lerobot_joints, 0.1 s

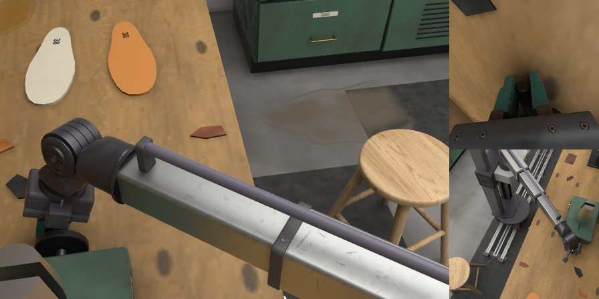R joints 40 201 201 14 -73 -131, 737 -513 907, 37 -1 -93, -93 1 -37, 20. Torso joints 607. Camera 552 46 1621, -12 -68 -72, -98 17 0
{"j1.pos": 39.6, "j2.pos": 201.4, "j3.pos": 201.4, "j4.pos": 14.1, "j5.pos": -73.1, "j6.pos": -131.1, "grip.pos": 21, "t1.pos": 607.3}

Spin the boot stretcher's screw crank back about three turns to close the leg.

{"j1.pos": 39.7, "j2.pos": 200.7, "j3.pos": 200.7, "j4.pos": 11.5, "j5.pos": -75.9, "j6.pos": -130.4, "grip.pos": 19, "t1.pos": 607.5}
